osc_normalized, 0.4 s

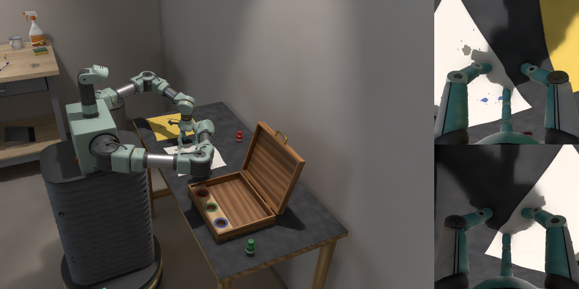R 501 -132 15, 0 0 -100, 3 100 0, 59, tips 0 -37 147, 33 18 146, -33 19 146. L 510 124 15, 0 0 -100, 3 100 0, 59, tips 0 37 147, 33 -19 147, -32 -19 147. Base. Camera -111 -1547 1217, 36 74 -56, 91 -42 3

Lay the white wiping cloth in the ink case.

[0.002, 0.021, 0.000, 0.000, 0.000, 0.000, 0.55, 0.000, 0.099, 0.000, 0.009, 0.001, -0.003, 0.091, -0.054, -0.004, -0.001, -0.020, -0.003, 0.000, 0.000, 0.000, 0.53, 0.000, -0.073, 0.001, 0.007, 0.000, -0.005, 0.087, 0.054, 0.001, 0.000, 0.000, 0.000]
